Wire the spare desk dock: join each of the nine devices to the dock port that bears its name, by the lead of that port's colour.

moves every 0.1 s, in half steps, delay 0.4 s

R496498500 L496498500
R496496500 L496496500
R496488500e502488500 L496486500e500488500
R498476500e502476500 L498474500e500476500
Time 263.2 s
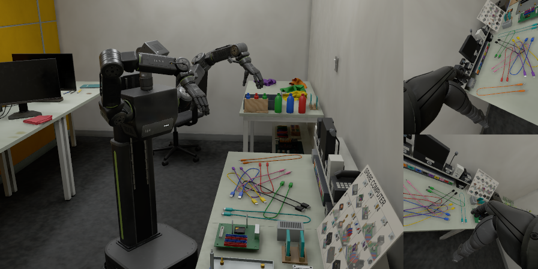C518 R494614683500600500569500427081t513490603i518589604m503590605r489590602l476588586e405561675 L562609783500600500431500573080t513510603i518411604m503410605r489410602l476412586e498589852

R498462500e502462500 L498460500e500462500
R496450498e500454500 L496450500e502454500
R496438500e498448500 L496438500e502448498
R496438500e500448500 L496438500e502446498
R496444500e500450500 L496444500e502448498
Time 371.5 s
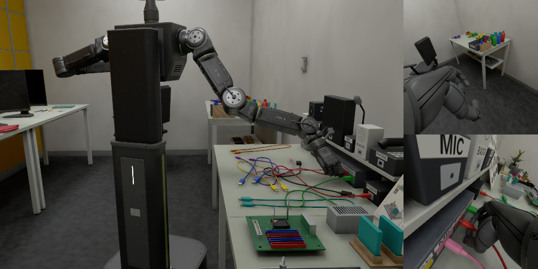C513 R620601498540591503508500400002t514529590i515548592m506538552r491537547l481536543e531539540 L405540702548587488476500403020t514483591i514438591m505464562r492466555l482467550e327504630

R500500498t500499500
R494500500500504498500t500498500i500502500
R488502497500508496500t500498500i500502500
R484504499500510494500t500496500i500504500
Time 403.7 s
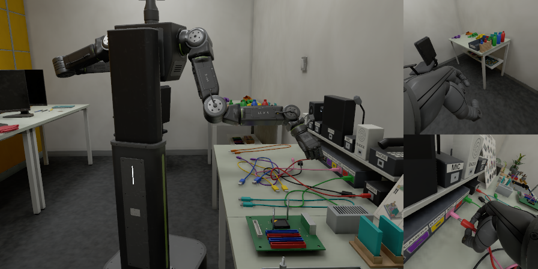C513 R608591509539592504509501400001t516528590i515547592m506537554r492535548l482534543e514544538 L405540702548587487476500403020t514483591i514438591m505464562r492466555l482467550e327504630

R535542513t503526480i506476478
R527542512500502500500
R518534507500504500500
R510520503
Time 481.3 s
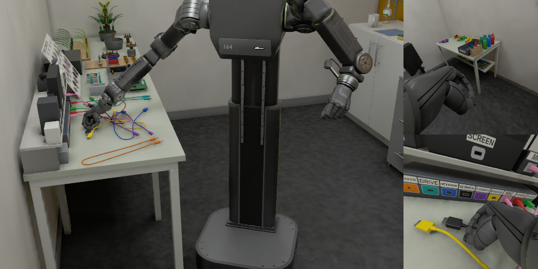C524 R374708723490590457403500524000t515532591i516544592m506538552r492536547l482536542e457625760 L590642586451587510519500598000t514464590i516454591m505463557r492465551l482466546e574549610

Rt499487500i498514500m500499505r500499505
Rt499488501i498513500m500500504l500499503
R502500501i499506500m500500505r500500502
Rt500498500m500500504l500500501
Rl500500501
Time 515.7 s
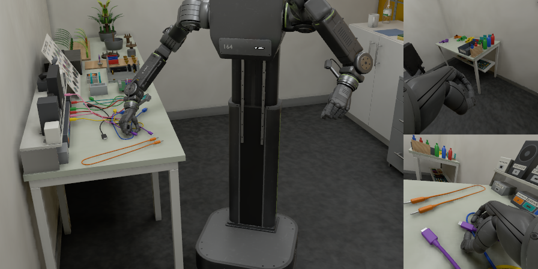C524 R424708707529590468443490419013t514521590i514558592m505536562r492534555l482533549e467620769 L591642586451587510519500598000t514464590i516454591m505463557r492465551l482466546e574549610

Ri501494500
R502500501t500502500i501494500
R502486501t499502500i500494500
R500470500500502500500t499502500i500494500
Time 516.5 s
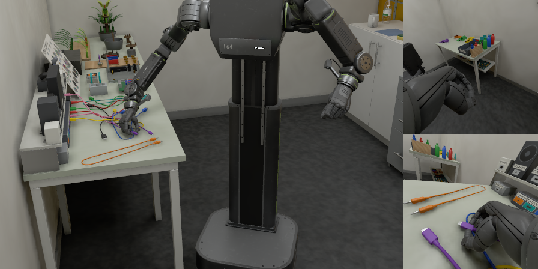C524 R424706707529590468442490419004t515526591i515548593m505536562r492534555l482533549e467618770 L590642586451587510519500598000t514464590i516454591m505463557r492465551l482466546e574549610

R408470500487556502500i503478481m500500497l500500498
R400472500484562504500i505478481m500500497r500500498l501500498
R403476503486566504500r500500498
R414480510491568503500m500500497r500500498l500501498
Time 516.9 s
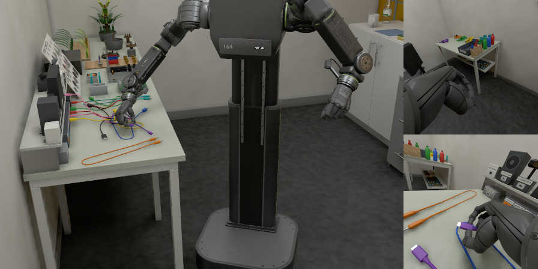C524 R416697707524589460431487429001t514527590i516546591m505536560r492534553l482533548e468614772 L591642586451587510519500598000t514464590i516454591m505463557r492465551l482466546e574549610

R429488521496568501500
R443496529499570498500m500500498r500500498l500500498
R452502534501570496500
R456504537502570494500m500501498r500501498l500501498
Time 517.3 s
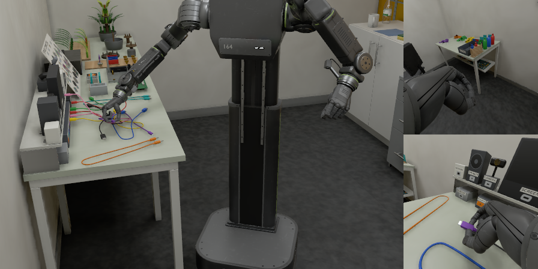C524 R397692707501585448408481467001t514527590i516546591m505537556r492534551l482534545e468617771 L590642586451587510519500598000t514464590i516454591m505463557r492465551l482466546e574549610

R456504537502570494500e480502490
R456502537500570494500e496528484
R456502535500570494500t504526482i506477481r500501499e514554475
R458504536500570492500e514566467
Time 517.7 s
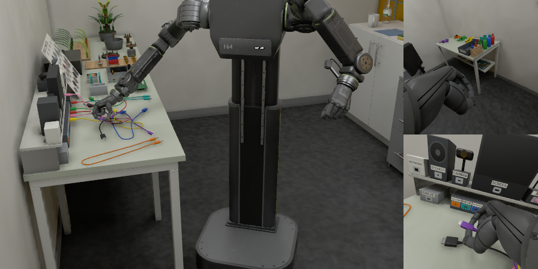C524 R388692712484585450401483503001t514528590i516546591m505537554r492534549l482534544e464614771 L591642586451587510519500598000t514464590i516454591m505463557r492465551l482466546e574549610

R458506536500570492500e502562459
R458506536498570493500e486556454
R456504535497570495500e475550449
R454504534495570494500e469546443
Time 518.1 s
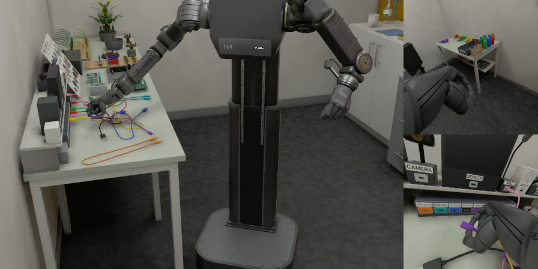C524 R379692719468586460411487544001t514528591i516546591m505538553r492535548l482535543e465621767 L590642586451587510519500598000t514464590i516454591m505463557r492465551l482466546e574549610

R455504533495568494500e462542437
R458506529495564494500e457536433
R460520522497554497500e455532428
R463536512499542498500e456528429
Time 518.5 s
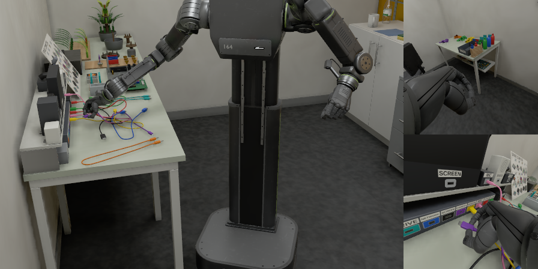C524 R370693725457587475437492577001t514528591i516546591m505538553r492535547l482535543e462630759 L590642586451587510519500598000t514464590i516454591m505463557r492465551l482466546e574549610

R472542504501526498500e463522435
R480540498502516501500e472516448
R488526497
R496514499
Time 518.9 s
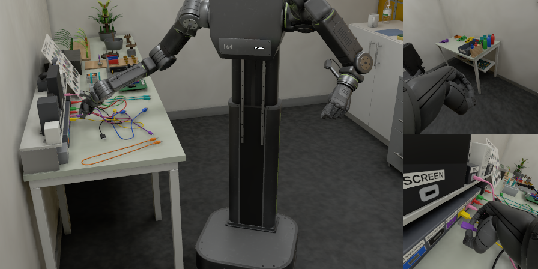C524 R362697730453587488467496594001t514528591i516546591m505538553r492535547l482535543e454636747 L590642586451587510519500598000t514464590i516454591m505463557r492465551l482466546e574549610

hold
R502500501
hold
hold
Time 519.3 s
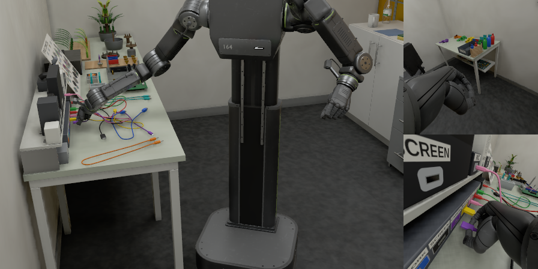C524 R359703730452587492474495596001t514528591i516546591m505538553r492535547l482535543e450638740 L590642586451587510519500598000t514464590i516454591m505463557r492465551l482466546e574549610

hold
R501498502495504496500
R499498502488510492500
R498500501483514489500
R498500501479516486500
R499500502481514488500
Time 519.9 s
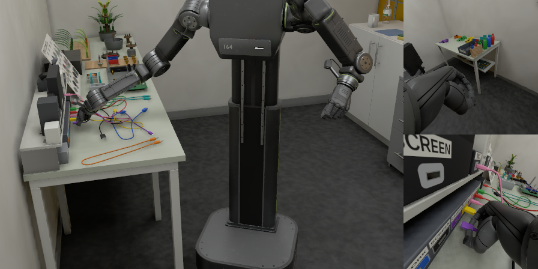C524 R359703730453588491475497597001t514528591i516546591m505538553r492535547l482535543e450638739 L590642586451587510519500598000t514464590i516454591m505463557r492465551l482466546e574549610

R499500502486510492500
R501498502491506495500
R501498502
hold
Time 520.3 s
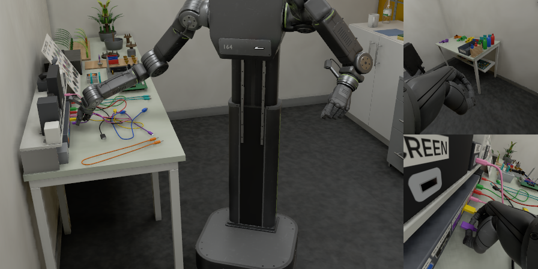C524 R358703729459590484484510598001t514528591i516546591m505538553r492535547l482535543e448638737 L590642586451587510519500598000t514464590i516454591m505463557r492465551l482466546e574549610

hold
hold
R501496502504500501500
R499494502506502502500
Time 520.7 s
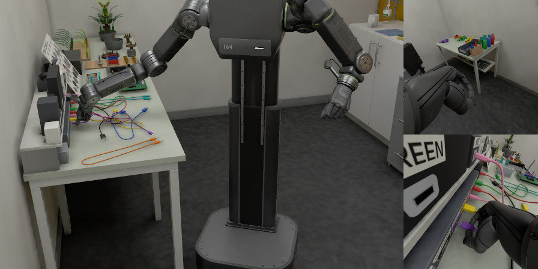C524 R358703730460590483486513598001t514528591i516546591m505538553r492535547l482535543e447638737 L590642586451587510519500598000t514464590i516454591m505463557r492465551l482466546e574549610

R498496501506502502500
R498498499
R498498499
R498498499
R496498501
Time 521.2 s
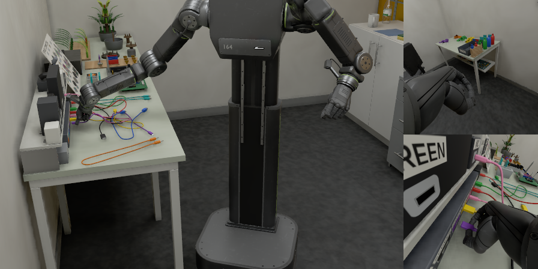C524 R358703730459590486487510599001t514528591i516546591m505538553r492535547l482535543e447637736 L590642586451587510519500598000t514464590i516454591m505463557r492465551l482466546e574549610

R496498501
R494498498
R494496498499500502500
R494498498
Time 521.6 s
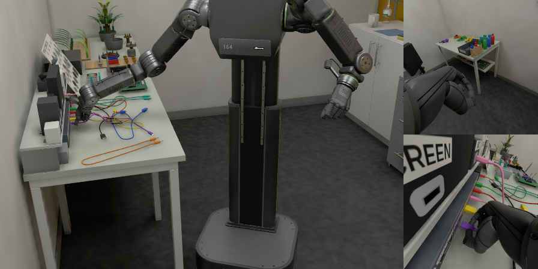C524 R357703730459590486487509599001t513528591i516546591m505538553r492535547l482535543e446637735 L590642586451587510519500598000t514464590i516454591m505463557r492465551l482466546e574549610

hold
R496498499
hold
hold
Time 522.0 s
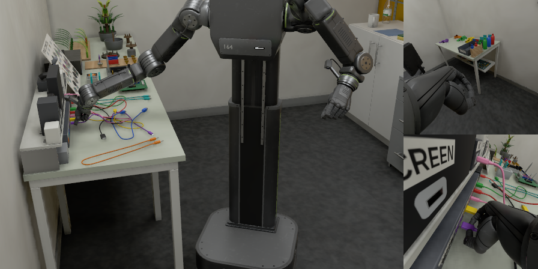C524 R356703730459590486487509599001t512528591i516546592m505538553r492535547l482535543e446637735 L591642586451587510519500598000t514464590i516454591m505463557r492465551l482466546e574549610

R497498497498500506500t507527480i507475478r499501499
R495496496499500510500t507528479i507474477
R493496494499500510500
R492496493499500510500
R488496492500500508500i507474476
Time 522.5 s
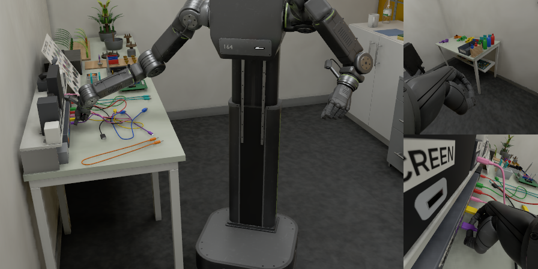C524 R356703730458590486487509599001t512528590i516546592m505538553r492536547l482535543e446637735 L591642586451587510519500598000t514464590i516454591m505463557r492465551l482466546e574549610

R486494492
hold
hold
hold
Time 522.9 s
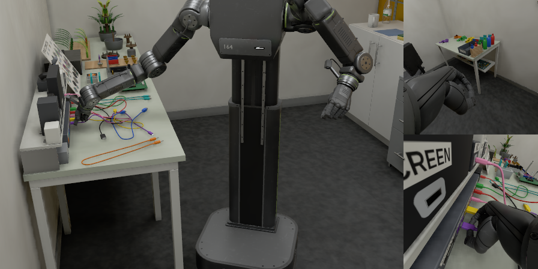C524 R356703729453587486487509599001t511529590i515547592m505538553r491536547l482535543e447638734 L591642586451587510519500598000t514464590i516454591m505463557r492465551l482466546e574549610

hold
R490494491499504504500
R487494488499506504500
R486494490499506504500
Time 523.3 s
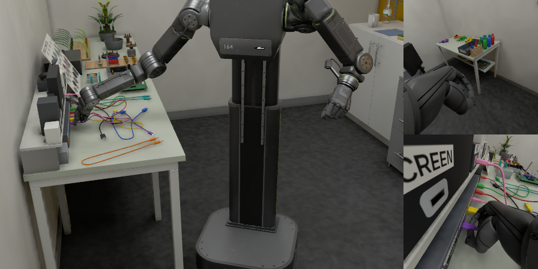C524 R355703729452587486487508599000t511530590i515548592m505538553r491536547l482535543e446638734 L591642586451587510519500598000t514464590i516454591m505463557r492465551l482466546e574549610

hold
hold
hold
Re500506485
R488494492e513524464
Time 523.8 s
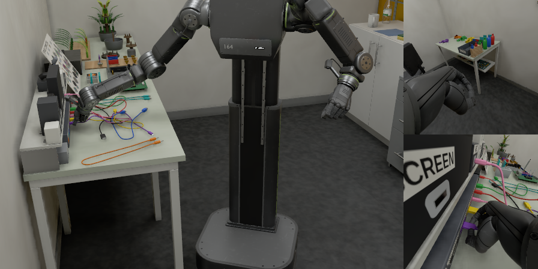C524 R355703728451586488490509599000t510531590i515549592m505538553r491536547l482535543e446638732 L591642586451587510519500598000t514464590i516454591m505463557r492465551l482466546e574549610

Re521538442
Re524540426
Re519534416
Re513526412
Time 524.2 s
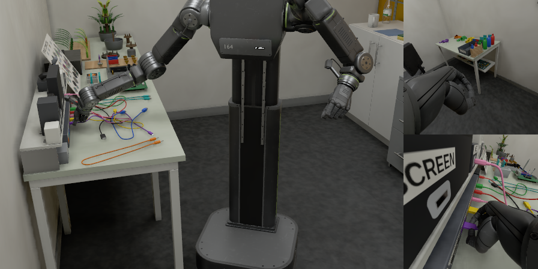C524 R354703728450586488491509599000t509531589i515549592m505538553r491536547l482535543e447640730 L591642586451587510519500598000t514464590i516454591m505463557r492465551l482466546e574549610

Re506516408
R491496495t509524482i507471476e500506408
R497496497t508520487i506474481m500500501r500500501l500500501e501502434
R502498501t507507496i503488492m500499505r500499503l501499504e505502470
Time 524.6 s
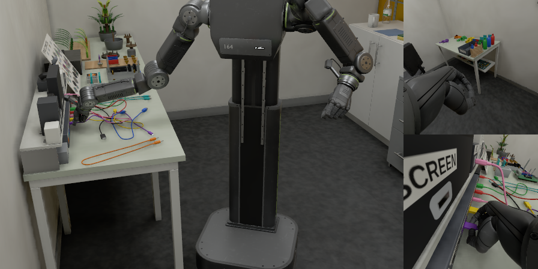C524 R354702728451586487490509599000t509532589i515550593m505538553r491536547l482535543e452647717 L591642586451587509519500598000t514464590i516454591m505463557r492465551l482466546e574549610

R504498501t505495501i500502498m500499507r501498507e506504495
Rt505492502i500505499m500501506r500499504l501498506
R502498501t505492501i500505499m500500502r500499503l500499505
R504498501t502495500i500503499m500500503r500500503l500499505
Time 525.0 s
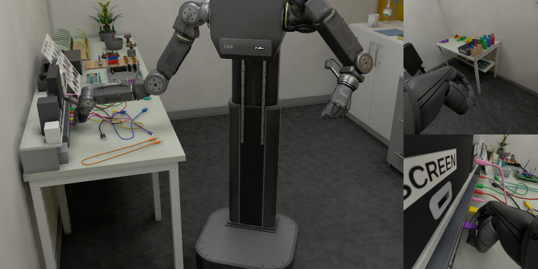C524 R354702728450586487490509599000t509532590i515550593m505537555r491536548l482534544e453649706 L591642586451587510519500598000t514464590i516454591m505463557r492465551l482466546e574549610

R510488503t500499500r500500504l500500503
R515474505500498500500i499500501r500500504
R525468501502488501500
R532470497506474502500i500499501r500499500l500500499
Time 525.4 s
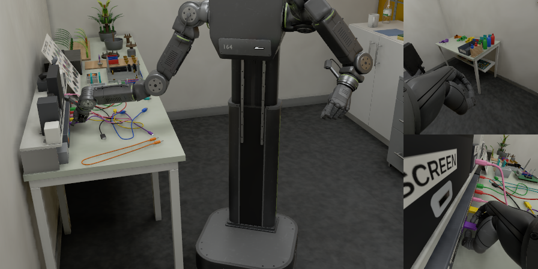C524 R354702728450586487490509599010t515523590i515555591m506537561r492534554l482532551e453649706 L591642586451587510519500598000t514464590i516454591m505463557r492465551l482466546e574549610

R542474492510458501500i500499500r500500499
R550472488512446501500
R551476484510438503500r500500499l500500499
R549486481508432502500
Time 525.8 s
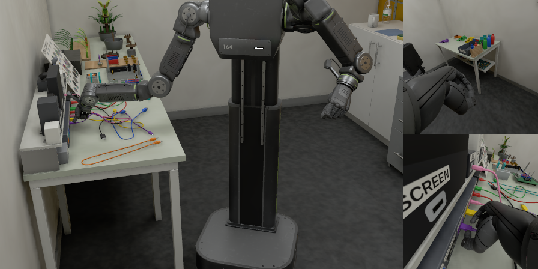C524 R359697727451586484480506598009t515524591i514555592m506537562r492534557l482533551e459652707 L590642586451587510519500598000t514464590i516454591m505463557r492465551l482466546e574549610

R546498480504430499500e561498595
R542508479502430499500e546486605
R537510480501430498500
R537512480501430498500
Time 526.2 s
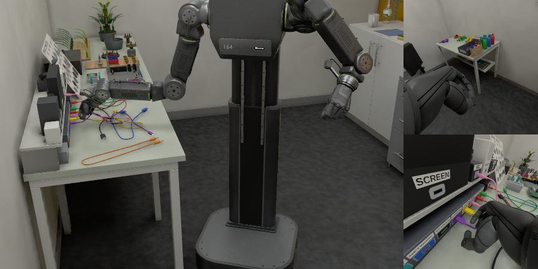C524 R368694724459587473445500583009t515524591i514555592m506537562r492534556l482532550e473657716 L591642586451587510519500598000t514464590i516454591m505463557r492465551l482466546e574549610

R537512480501430498500
R538512478501430498500
R536512477501430498500
R536512477501430498500
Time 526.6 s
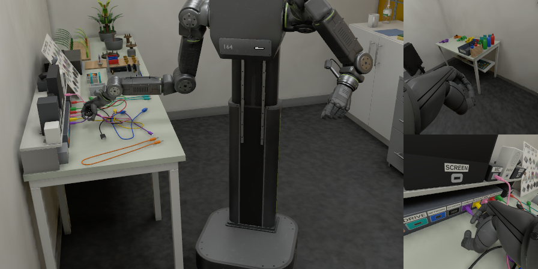C524 R374696720472588461418499557009t515524591i514555592m506537562r492534555l482532550e480653735 L591642586451587510519500598000t514464590i516454591m505463557r492465551l482466546e574549610

R536512477502430499500e454424578
R537512480502430499500e449430560
R533510479502434501500e452446536
R530508482502440501500e462468516
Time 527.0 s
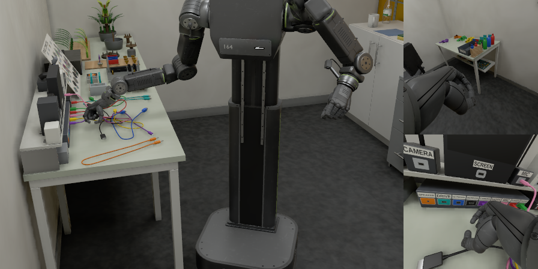C524 R381698715492589455401500517009t515524591i514555592m506537562r492534555l482532550e478642753 L591642586451587510519500598000t514464590i516454591m505463557r492465551l482466546e574549610

R524506484500452500500e475486501
R518504489500466500500
R510502495500480500500
Li500503499
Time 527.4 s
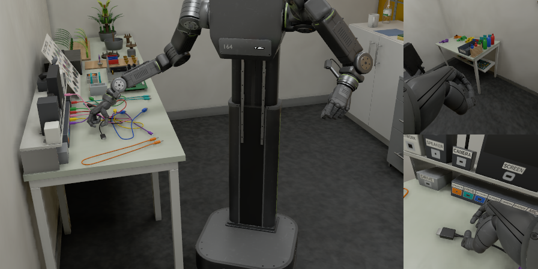C524 R388700711510590457403500476009t515524591i514555592m506537562r492534555l482532550e470632760 L590642586451587510519500598000t514464590i516454591m505463557r492465551l482466546e574549610

R502498501
hold
hold
Rt500498500i500502500 Li501502499
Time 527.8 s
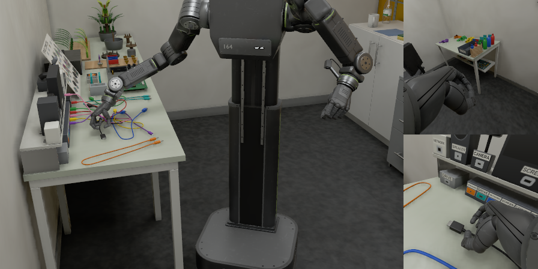C524 R390701709517590459408500461009t515524591i514555592m506537562r492534555l482532550e468632760 L590642586451587510519500598000t514464590i516454592m505463557r492465551l482466546e574549610

Rt499493500i499506500
hold
hold
hold
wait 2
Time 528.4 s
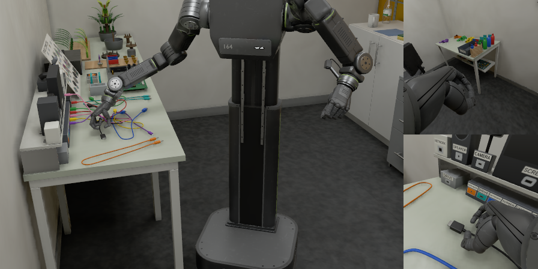C524 R390701709517590459408500461015t514520591i514558592m506537562r492534555l482532550e468632760 L590642586451587510519500598000t514464590i516455592m505463557r492465551l482466546e574549610

R503504488
R505510476500502500500
R504518472
R504524478500502500500
R503526488
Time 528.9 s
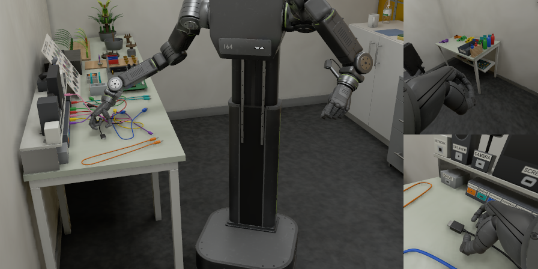C524 R390701709517590459408500461019t514517591i514561592m506537562r492534555l482532550e468632760 L590642586451587510519500598000t514464590i516455592m505463557r492465551l482466546e574549610

R504526495
R502518501
hold
hold
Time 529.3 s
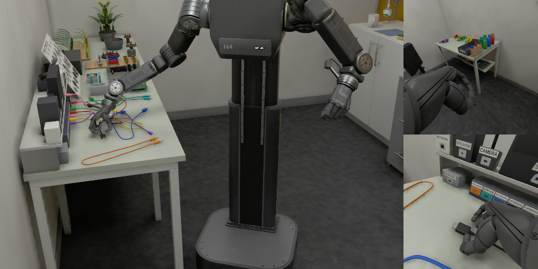C524 R391705704517590459407500462019t514517591i514561592m506537562r492534555l482532550e467635757 L590642586451587510519500598000t514464590i516455592m505463557r492465551l482466546e574549610

hold
R502500501
hold
hold
